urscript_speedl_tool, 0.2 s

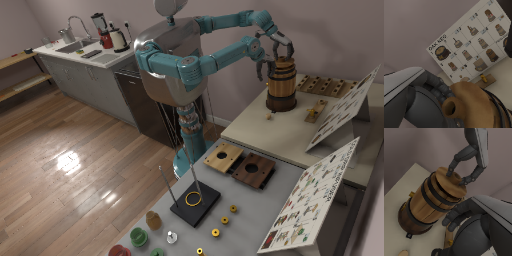R 257 542 1038, 0 100 0, 86 0 52, 42, tips 15 18 124, 24 75 125, 7 75 125. L 379 523 1170, 0 100 0, -86 0 52, 32, tips 15 -21 124, 24 -68 126, 6 -68 126. Base. Camera 1575, -13 60 79, 98 21 0

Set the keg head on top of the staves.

speedl(in_tool([0.000, 0.000, 0.000, 0.00, 0.00, 0.00]), a=5) # right
rq_move(143) # right
set_thumb([0.000, 0.000, 0.000]) # right
set_index([0.000, 0.000, 0.000]) # right
set_middle([0.000, 0.000, 0.000]) # right
speedl(in_tool([-0.002, -0.001, 0.002, 0.00, -0.02, -0.02]), a=5) # left
rq_move(210) # left
set_thumb([0.000, 0.000, 0.000]) # left
set_index([0.000, 0.000, 0.000]) # left
set_middle([0.000, 0.000, 0.000]) # left
set_base([0.000, 0.000, 0.00])
